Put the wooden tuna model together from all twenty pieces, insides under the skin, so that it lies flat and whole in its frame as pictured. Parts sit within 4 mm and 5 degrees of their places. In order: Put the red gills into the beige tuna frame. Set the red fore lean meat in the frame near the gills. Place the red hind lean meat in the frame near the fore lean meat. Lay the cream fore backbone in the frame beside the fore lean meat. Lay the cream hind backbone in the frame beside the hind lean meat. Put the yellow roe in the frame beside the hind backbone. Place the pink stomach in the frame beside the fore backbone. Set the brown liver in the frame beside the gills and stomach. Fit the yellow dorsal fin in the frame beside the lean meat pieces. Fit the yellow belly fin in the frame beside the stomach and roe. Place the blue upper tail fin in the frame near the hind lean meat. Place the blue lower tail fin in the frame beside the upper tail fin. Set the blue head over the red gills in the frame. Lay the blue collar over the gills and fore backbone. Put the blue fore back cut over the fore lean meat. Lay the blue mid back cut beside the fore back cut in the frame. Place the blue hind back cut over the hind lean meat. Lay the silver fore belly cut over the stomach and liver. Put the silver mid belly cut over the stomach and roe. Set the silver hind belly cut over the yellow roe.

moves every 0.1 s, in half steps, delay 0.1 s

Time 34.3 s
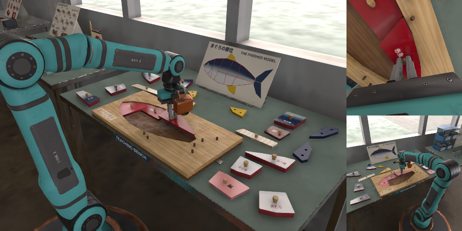C530 R495655516500600500592500539011

R498512499
R498514499
R498514499
R498512499
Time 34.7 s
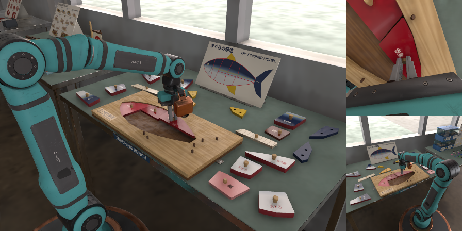C530 R495657516500600500592500539011

R500510500
R501506503502498501500
R502504505
R500502504
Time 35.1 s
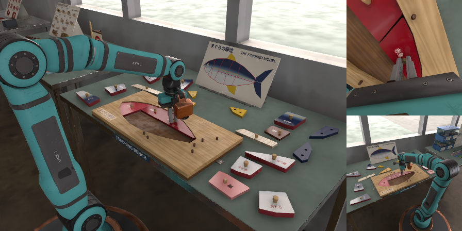C530 R495660516500600500592500539011

R499502502
R499502502
hold
hold
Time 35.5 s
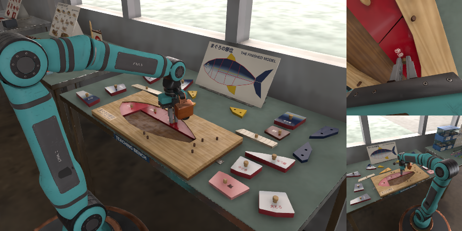C530 R495660516500600500592500540011

hold
R500500500500500500517
hold
hold
hold
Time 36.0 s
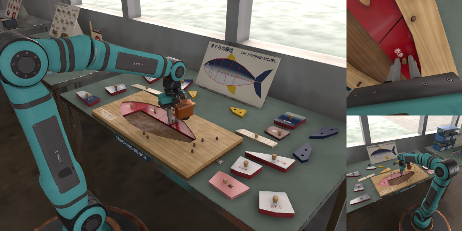C530 R495661516500600500592500540028

R499488497
R499472497
R506458496
R517452492500504500500
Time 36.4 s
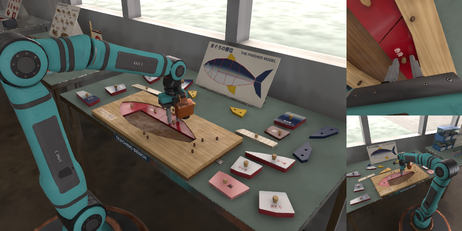C530 R496659516500600500592500540028

R544458484500508500500
R577466472500514500500
R611478461500520500500
R641486452500526500500
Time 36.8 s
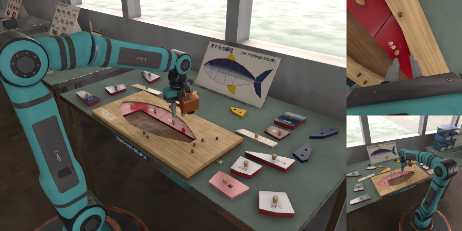C530 R503653514500600500593500536028

R659492445498528499500
R668496440499530497500
R672498439499530497500
R672498439499530497500
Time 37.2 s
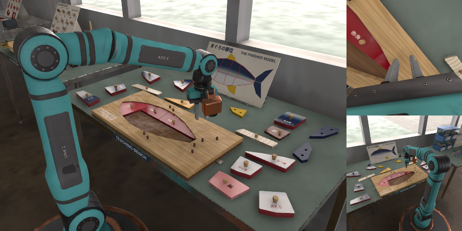C530 R527651506499600500598501522028

R672498439499530497500
R672500439499530497500
R664502443501530498500
R652502446500528500500
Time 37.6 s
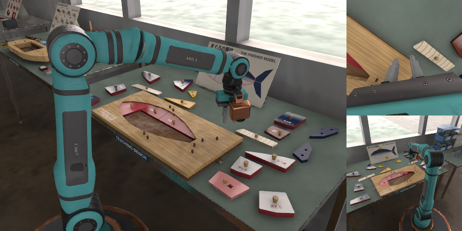C530 R554651497500600500600500506028

R626504456500524500500
R593502466498518499500
R559502480
R529498489
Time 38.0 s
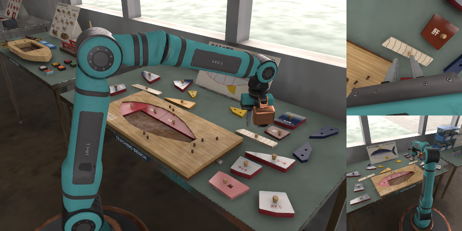C530 R574653490499600500600501493028

hold
hold
hold
hold
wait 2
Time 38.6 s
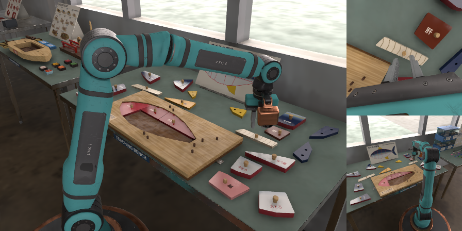C530 R576653489500600500600500492028

R497496501
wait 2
R497514501
R497532501
R497548501
R496554500
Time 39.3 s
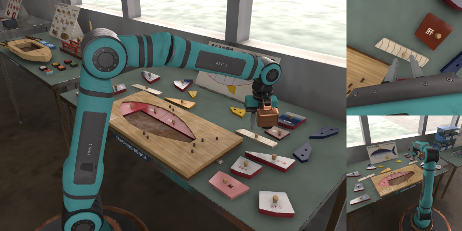C530 R576655489500600500600500492028

R496546500
R496532498
R498518499
hold
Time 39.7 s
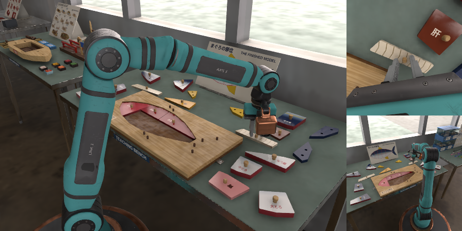C530 R576663490500600500600500492028

hold
R498498499501500498472
hold
hold
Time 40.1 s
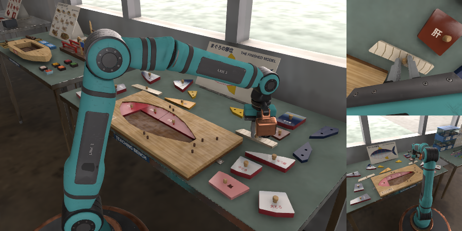C530 R576663489500600500600500492011

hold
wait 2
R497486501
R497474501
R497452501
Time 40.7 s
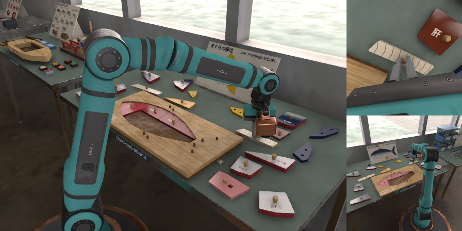C530 R576663490500600500600500492011

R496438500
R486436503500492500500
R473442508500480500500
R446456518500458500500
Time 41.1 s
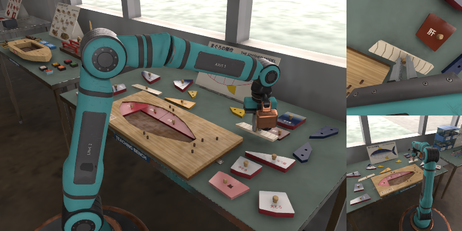C530 R575654490500600500600500495011

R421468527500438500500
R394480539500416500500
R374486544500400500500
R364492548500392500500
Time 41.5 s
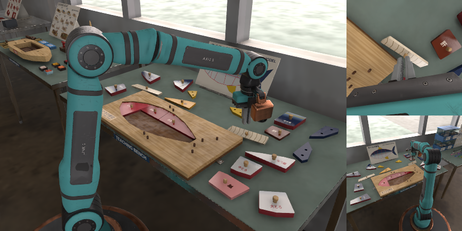C530 R564650494500600500596500527000

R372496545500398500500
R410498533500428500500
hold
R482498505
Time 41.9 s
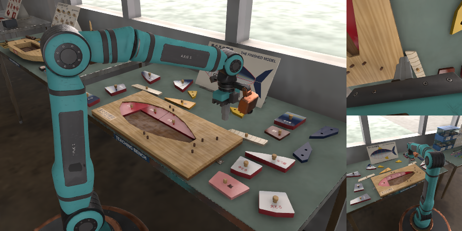C530 R546649501501600500571500570000

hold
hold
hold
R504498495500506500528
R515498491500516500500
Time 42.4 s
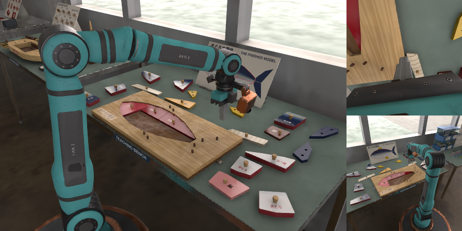C530 R545650501500600500569500573000

R533498484500534500500
R552498477500550500500
R568500468500568500500
R579504462500578500500
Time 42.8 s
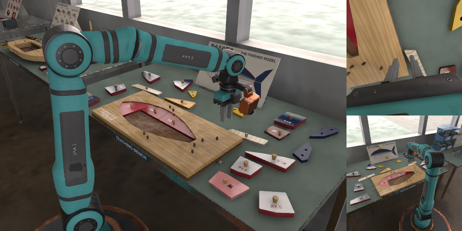C530 R549650499500600500578500562028

R579508462500578500500
R574510465500572500500
R558510473500558500500
R539510480500542500500
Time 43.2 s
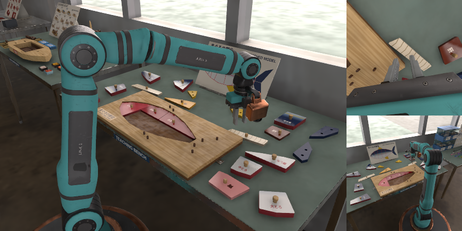C530 R561651494500600500597500526028

R523506488
hold
hold
hold
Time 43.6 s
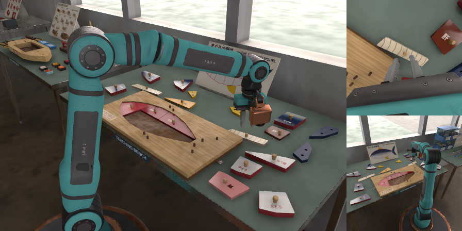C530 R567653491500600500600500508028

hold
R498514499499500497500
R498532499
R497548501
R497554501
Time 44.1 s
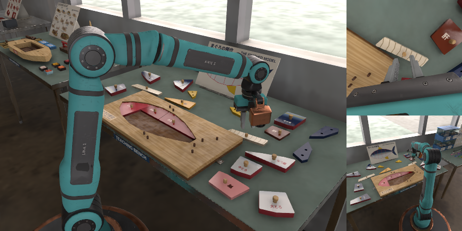C530 R567654491500600500600500508028

R498546499
R496534498
hold
R498506499
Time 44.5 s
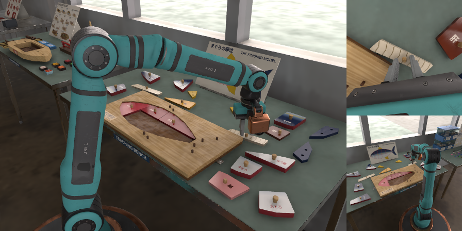C530 R567662491501600500600500508028

hold
R498498499500500500472
hold
hold
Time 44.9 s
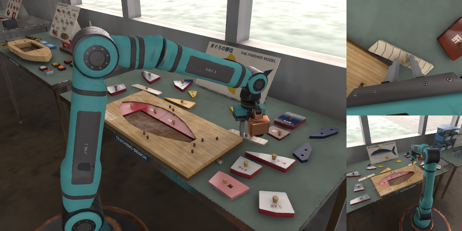C530 R567664491501600500600499508018

hold
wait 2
R498486499
R498474499
R498454499
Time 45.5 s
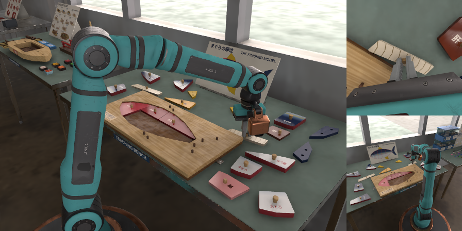C530 R567662491500600500600500508011

R496440500
R487436505500492500500
R472442510500480500500
R446456520500456500500
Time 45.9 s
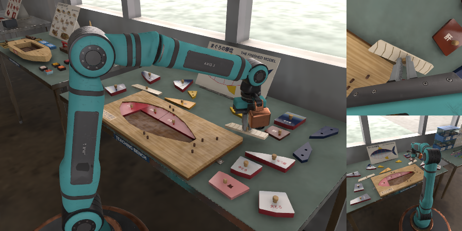C530 R566655491501600500600499509011

R419468530500434500500
R391480540500410500500
R373488547500394500500
R362492551502386501500
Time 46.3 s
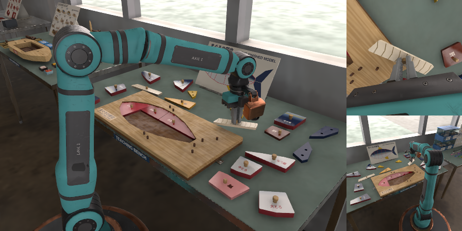C530 R554650496501600500590500544011

R357494554502382501500
R354496555502380501500
R354498555500380500500
R354498555500380500500
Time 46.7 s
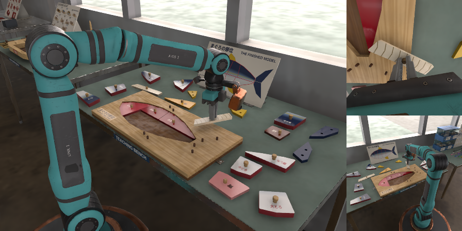C530 R530650506501600500538500592011

R355498553500380500500
R355496553501380503500
R355496553501380503500
R354498555501380503500
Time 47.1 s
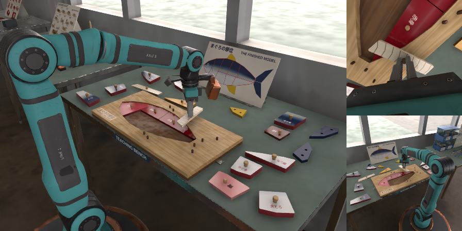C530 R510650513501600500482500598011

R354498555501380503500
R354498555502380501500
R357498554501380503500
R367504549501388503500
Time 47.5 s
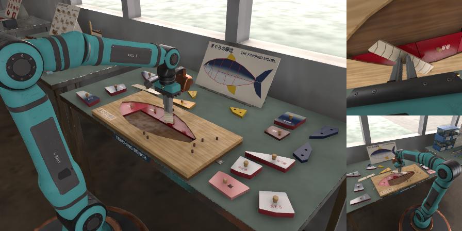C530 R488650522501600500426500568011

R381512544501400503500
R407518534501424503500
R435518524501446503500
R461518514502470501500
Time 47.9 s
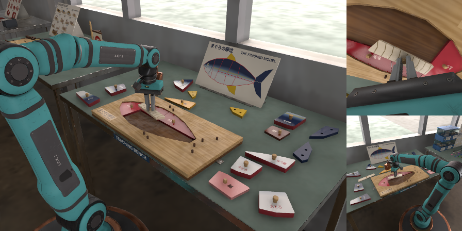C530 R469652529500600500402500518011

R482516505
R493510501
hold
hold
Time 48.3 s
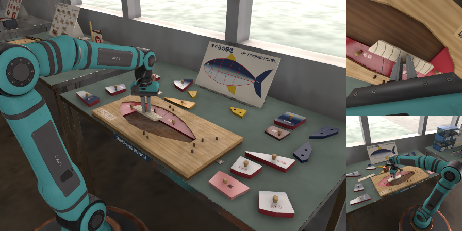C530 R467654530500600501401500512011

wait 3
R501498498
hold
hold
R501500498
R502506496500498500500
R502510496
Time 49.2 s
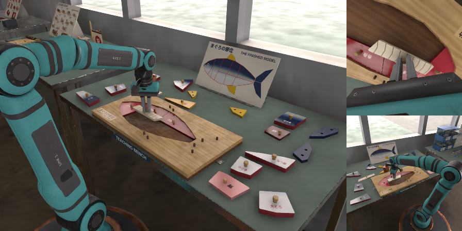C530 R467654530500600501401500512011

R501512498
R501514498
R500514500
R500514500
